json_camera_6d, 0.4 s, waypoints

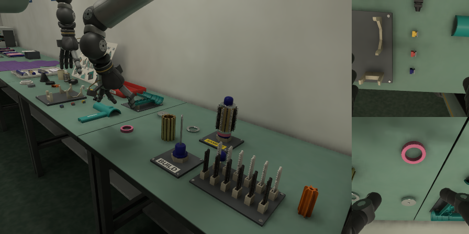R -195 -53 844, 21 68 71, -86 -22 47, 71, tips 0 -45 144, 23 100 132, 0 44 146, -23 103 129. L -499 -237 1111, -4 93 37, 71 29 -64, 126, tips 0 76 145, 23 -74 147, 0 -74 147, -23 -74 147. Base. Camera 404, 4 -93 -38
{"right": {"position": [-0.195, -0.053, 0.844], "rotation": [-0.474, 0.702, -0.532, -0.856, -0.224, 0.467], "gripper": 0.071, "thumb": [0.000, -0.045, 0.144], "index": [0.023, 0.100, 0.132], "middle": [0.000, 0.044, 0.146], "ring": [-0.023, 0.103, 0.129]}, "left": {"position": [-0.499, -0.237, 1.111], "rotation": [0.703, -0.239, 0.669, 0.710, 0.291, -0.641], "gripper": 0.126, "thumb": [0.000, 0.076, 0.145], "index": [0.023, -0.074, 0.147], "middle": [0.000, -0.074, 0.147], "ring": [-0.023, -0.074, 0.147]}, "base": [0.000, 0.000, 0.000]}

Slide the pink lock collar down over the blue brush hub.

{"right": {"position": [-0.206, 0.031, 0.884], "rotation": [-0.456, 0.704, -0.544, -0.869, -0.222, 0.442], "gripper": 0.072, "thumb": [0.000, -0.046, 0.144], "index": [0.023, 0.103, 0.129], "middle": [0.000, 0.044, 0.146], "ring": [-0.023, 0.103, 0.129]}, "left": {"position": [-0.499, -0.237, 1.111], "rotation": [0.704, -0.240, 0.669, 0.709, 0.293, -0.641], "gripper": 0.126, "thumb": [0.000, 0.076, 0.145], "index": [0.023, -0.074, 0.147], "middle": [0.000, -0.074, 0.147], "ring": [-0.023, -0.074, 0.147]}, "base": [0.000, 0.000, 0.000]}
